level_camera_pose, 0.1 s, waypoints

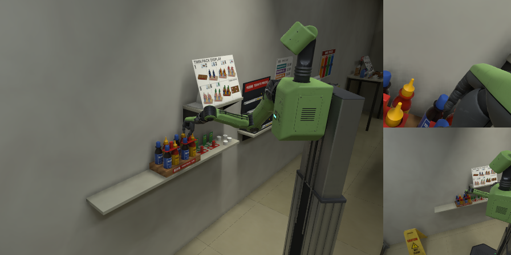R -22 621 1527, -28 95 11, -59 -26 77, 15, tips 15 26 124, 15 68 126, 7 43 70, -10 40 65. Base. Camera 844, 1 36 93, 100 -2 0
R495655632472595511441474577015t500500500i500500500m500500500r500500500 B500500500

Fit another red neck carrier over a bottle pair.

R510660650481594528444466576015m500500503r500500501 B499500500
